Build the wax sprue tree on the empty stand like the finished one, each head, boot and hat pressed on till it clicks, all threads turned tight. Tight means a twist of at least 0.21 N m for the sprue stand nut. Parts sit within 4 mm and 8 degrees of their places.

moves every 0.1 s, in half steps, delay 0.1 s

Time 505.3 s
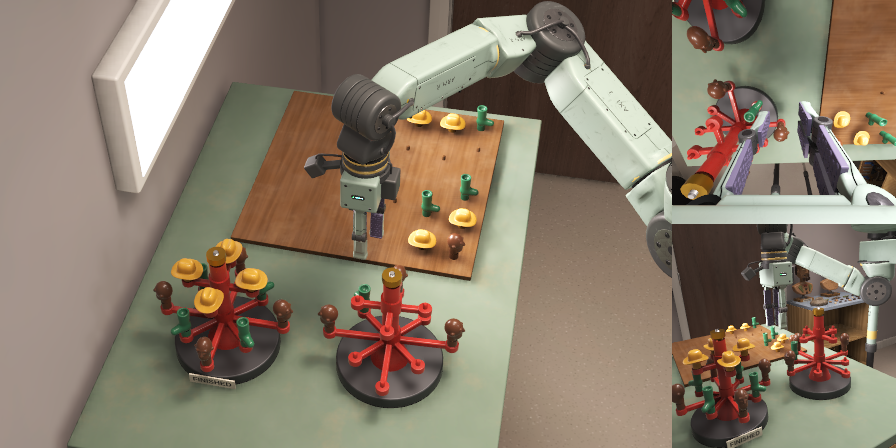C545 R509788535499600501527499596036e577743591

R554522602500514498500
R552528600500514498500
R550530598500512500500
R550532598500512500500
R550536596500512498500
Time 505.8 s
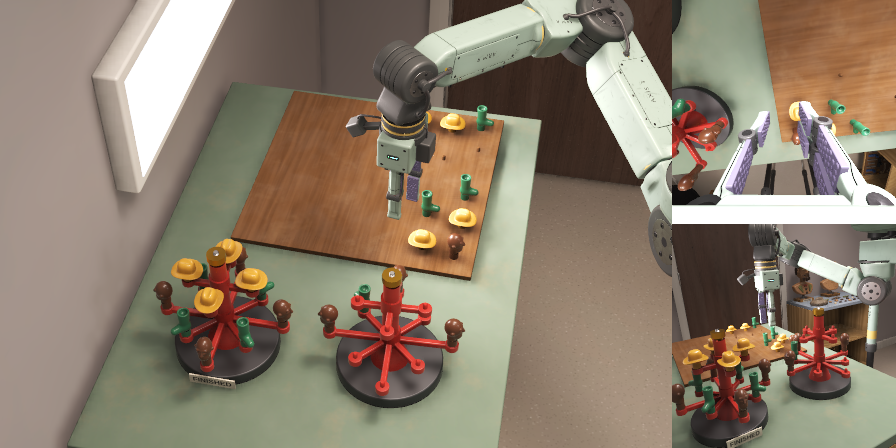C545 R523795561499600500538500593036e600750606

R551542594500510498500
R543546582500508500500
R532544561500506500500
R519532535
hold
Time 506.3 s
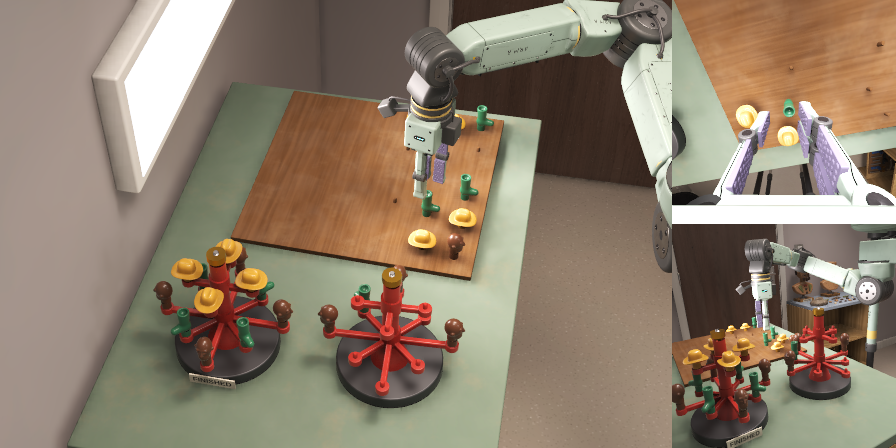C545 R532806580499600500544501590036e616757613

R502504502
hold
hold
R498500500500514500500
R498502500500530500500
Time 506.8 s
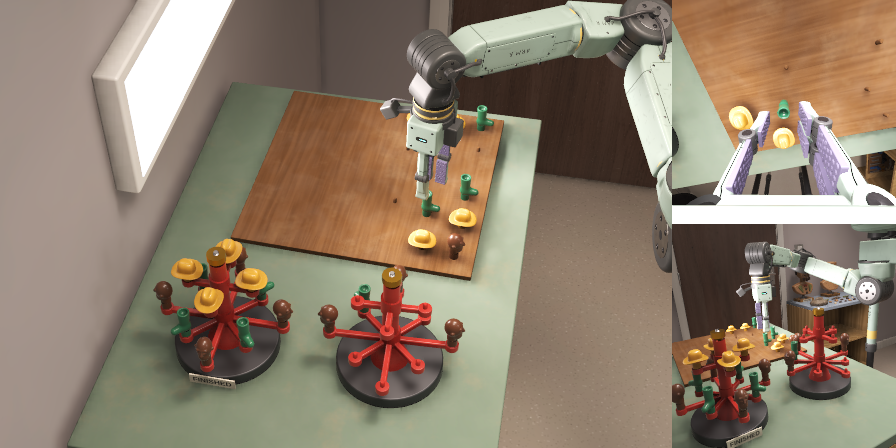C545 R532806580500600500547500588036e616757613

R500502498500538500500
R500504498500538500500
R500512500500536500500e500498498
R500522500500532500500e500502500
R500530500500518500500e498508502
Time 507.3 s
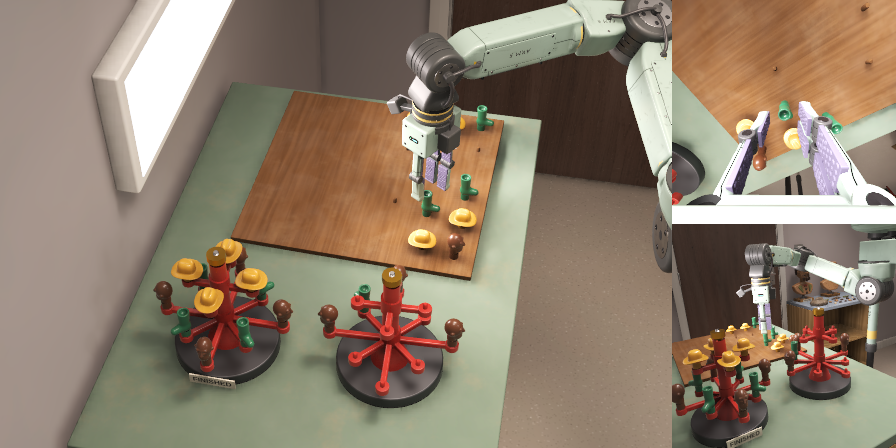C545 R532809580500600500573500568036e617755612

R500532500500506500500e498514504
R500522498
hold
R500500500
hold
hold
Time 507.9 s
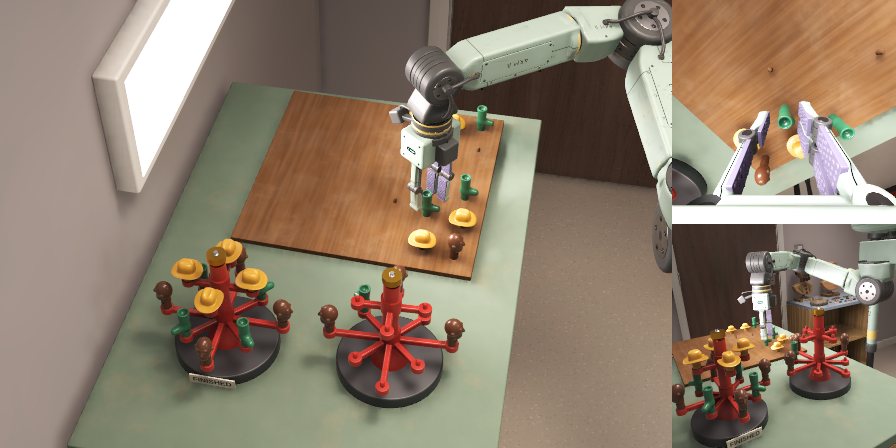C545 R532813580500600500575500566036e617757613

hold
R500500500500500500464
hold
hold
hold
hold
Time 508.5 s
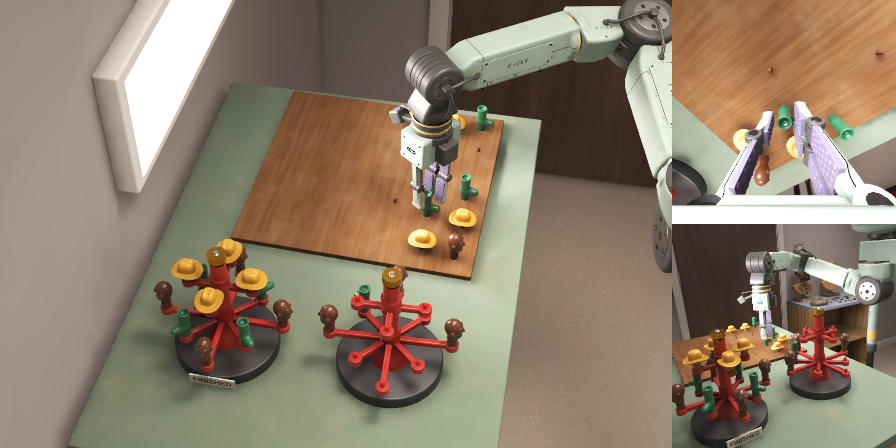C545 R533813580500600500575500566019e617757613

hold
hold
hold
hold
hold
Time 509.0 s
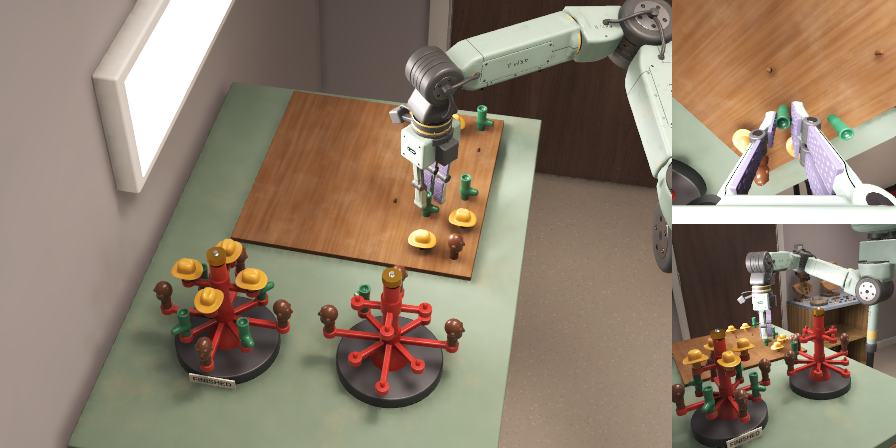C545 R533813580500600500575500566018e616757613

R500488498
R500464498
R501444486
R505436464500502500500
R508434442500506500500
